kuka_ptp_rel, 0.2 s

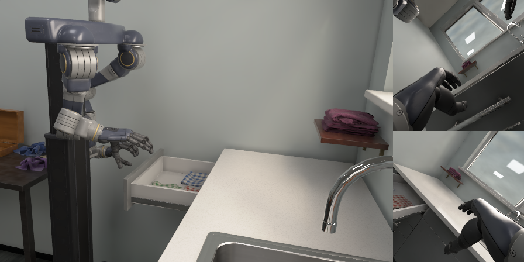R joints 38 -27 24 130 -103 88 107, 299 -248 1058, 45 22 -87, 79 36 50, 96, tips 15 -10 124, 21 103 125, 4 104 125, -13 104 122, -28 102 103. L joints 1 -52 0 53 -3 98 0, 90 184 881, 88 -3 -47, -47 2 -88, 41, tips 15 -19 124, 21 -75 125, 4 -75 125, -13 -76 122, -27 -77 109. Torso joints 727. Base. Camera 749 -1254 1442, -23 94 -25, 97 25 5

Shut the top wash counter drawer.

R: PTP_REL {A1 0.13, A2 0.18, A3 0.10, A4 0.28, A5 0.04, A6 0.34, A7 0.36}
L: PTP_REL {A1 0.08, A2 -0.23, A3 0.09, A4 0.34, A5 -0.12, A6 -0.11, A7 0.08}
L: GRIP(41.5)
SET_torso({t1 -4.7})
